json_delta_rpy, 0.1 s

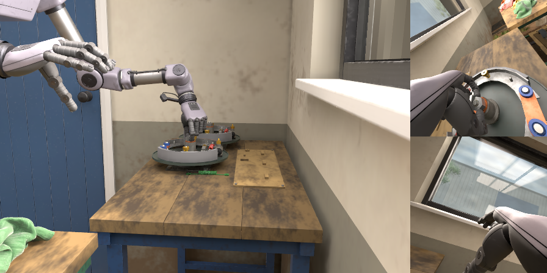R 380 -255 310, 70 26 -67, 71 -17 68, 96, tips 15 -12 123, 26 105 124, 5 106 125, -16 106 122, -40 102 103. L 478 350 84, 2 1 -100, -49 87 0, 14, tips 15 -26 108, 23 -65 109, 5 -45 63, -12 -43 56, -28 -40 51. Base. Camera 670 -926 346, -11 98 -19, 99 11 0

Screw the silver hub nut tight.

{"left": {"position": {"x": -0.1, "y": -0.5, "z": 0.0}, "rotation": {"roll": 0.1, "pitch": 0.2, "yaw": -5.5}, "grip": 0.00}}
